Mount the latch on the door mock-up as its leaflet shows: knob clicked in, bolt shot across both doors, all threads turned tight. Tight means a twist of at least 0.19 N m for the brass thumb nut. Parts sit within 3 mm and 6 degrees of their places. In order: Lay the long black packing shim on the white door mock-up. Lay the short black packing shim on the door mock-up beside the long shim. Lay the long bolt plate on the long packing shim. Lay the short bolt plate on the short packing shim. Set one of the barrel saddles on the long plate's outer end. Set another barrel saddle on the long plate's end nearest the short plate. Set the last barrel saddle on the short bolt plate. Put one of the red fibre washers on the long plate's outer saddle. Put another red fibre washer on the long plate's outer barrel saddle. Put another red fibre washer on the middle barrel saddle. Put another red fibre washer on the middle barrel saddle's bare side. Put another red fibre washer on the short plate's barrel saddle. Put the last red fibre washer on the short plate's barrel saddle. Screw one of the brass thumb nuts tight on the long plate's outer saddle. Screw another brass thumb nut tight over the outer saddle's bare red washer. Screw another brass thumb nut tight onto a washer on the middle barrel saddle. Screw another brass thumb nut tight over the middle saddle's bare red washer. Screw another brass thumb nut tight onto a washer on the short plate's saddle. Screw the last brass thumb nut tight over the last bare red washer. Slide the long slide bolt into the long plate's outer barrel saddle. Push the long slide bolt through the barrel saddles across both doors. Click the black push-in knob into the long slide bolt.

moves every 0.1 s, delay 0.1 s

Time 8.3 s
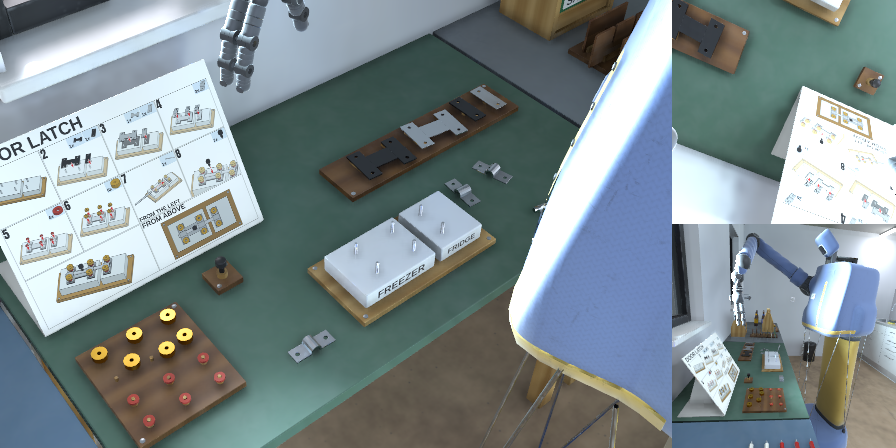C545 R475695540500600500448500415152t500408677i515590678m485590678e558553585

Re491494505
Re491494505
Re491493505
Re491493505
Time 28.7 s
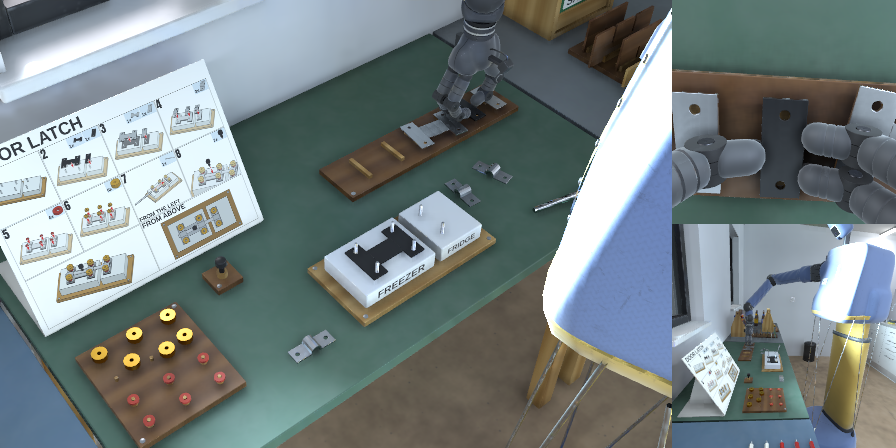C545 R568774605500600500422500437022t500476659i515521660m485521660e651617604

R500491499
R500481497
R498470491
R495464483
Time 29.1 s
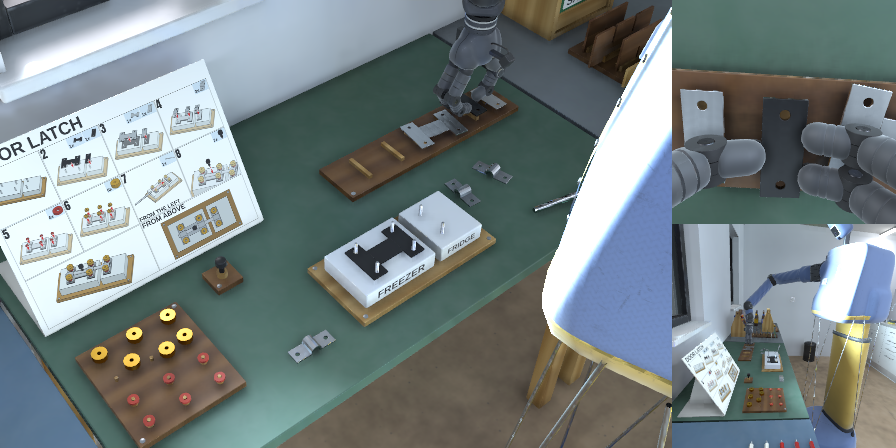C545 R568768604499600500422500437022t500476659i515521660m485521660e655615604

R492466469
R488472457e494494502
R485482449e482497504
R483488447
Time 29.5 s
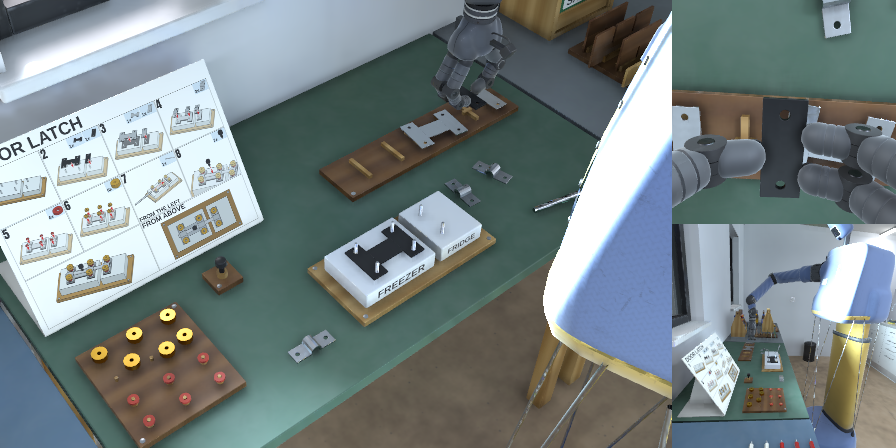C545 R563756588499600501422500437022t500476659i515521660m485521660e653612604

R484493445
R485497445
R485498445e465505505
R484499445
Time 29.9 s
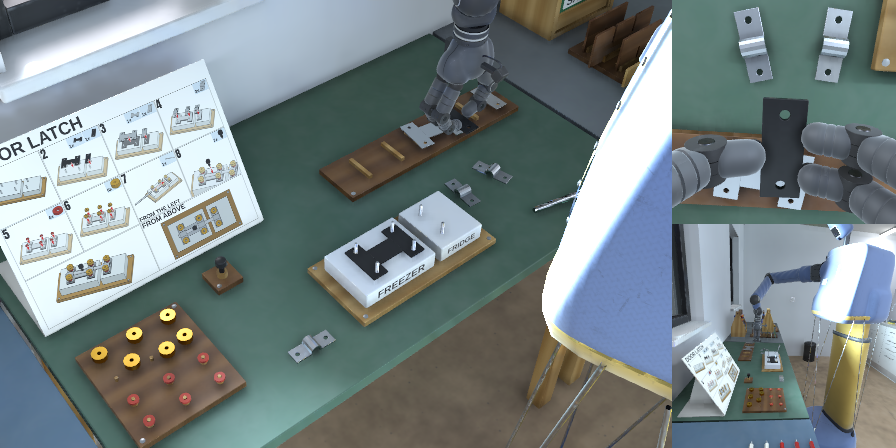C545 R557755566500600501422500437022t500476659i515521660m485521660e640614607

R483498445
R484499445
R485500445e451510499
R485501445
